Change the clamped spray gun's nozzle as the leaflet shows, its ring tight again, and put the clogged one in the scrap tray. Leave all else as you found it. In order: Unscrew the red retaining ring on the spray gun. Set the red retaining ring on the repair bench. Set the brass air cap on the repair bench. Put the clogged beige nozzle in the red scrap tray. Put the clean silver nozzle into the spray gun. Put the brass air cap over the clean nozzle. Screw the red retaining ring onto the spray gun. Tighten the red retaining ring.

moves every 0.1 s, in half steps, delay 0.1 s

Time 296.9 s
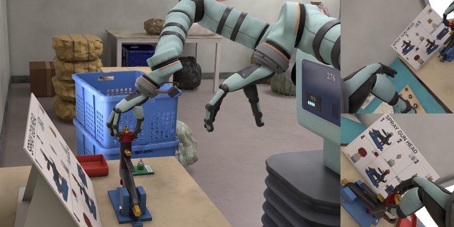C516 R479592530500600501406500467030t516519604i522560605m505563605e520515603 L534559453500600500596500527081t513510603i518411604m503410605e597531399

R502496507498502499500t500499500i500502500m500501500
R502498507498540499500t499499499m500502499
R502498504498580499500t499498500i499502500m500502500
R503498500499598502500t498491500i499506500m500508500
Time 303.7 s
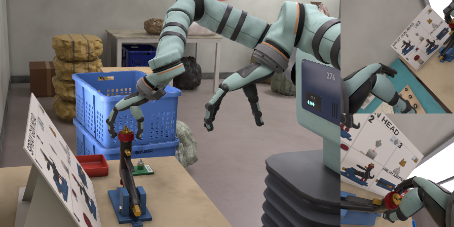C516 R478592531501600499404501528051t513507605i520571606m505572606e518513589 L534559454500600500596500527081t513510603i518411604m503410605e597531399

R502496501502610501500
R503498503502610501500
R503498503502608501500
R502496501500608500500
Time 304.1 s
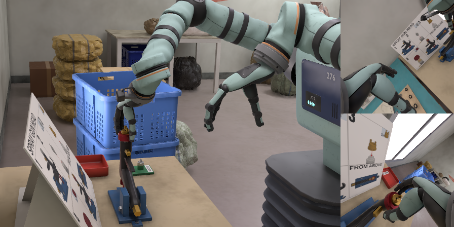C516 R478592531500600499457501591052t513507605i520571606m505572606e517516571 L534559453500600500596500527081t513510603i518411604m503410605e597530399

R502498501500608500500
R503498503500608500500
R503498503500606500500
R503498503500606500500
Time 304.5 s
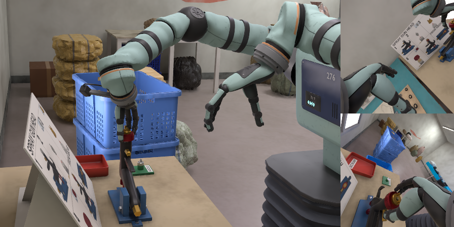C516 R478591531500600500539500592052t513507605i520571606m505572606e517525560 L534559453500600500596500527081t513510603i518411604m503410605e597530399

R502498504500608500500
R502498504500608500500
R503498505500606500500e481536558
R505500507499606502500
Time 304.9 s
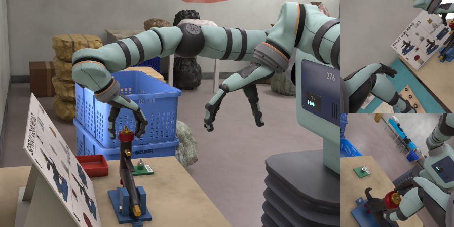C516 R478591530500600500594500533052t513507605i520571606m505572606e516535560 L534559453500600500596500527081t513510603i518411604m503410605e597530399

R505500507499606502500
R503496505499608502500
R503494503497610503500t500505500i500496500m500495500
R503494500496610502500
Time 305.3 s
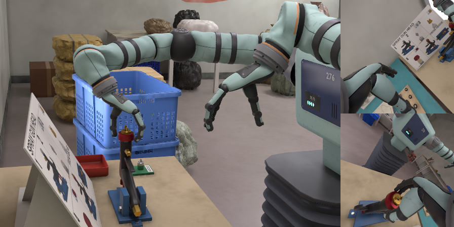C516 R478592531500600502588501453052t513507605i520571606m505572606e512541584 L534559454500600500596500527081t513510603i518411604m503410605e597531399

R503494500496610502500t500505500m500495500
R502494501497608503500t500504500i500495500m500494500
R503492500495586503500t500504500i500495500m500494500
R504492498495540503500t500504500i500495500m500494500
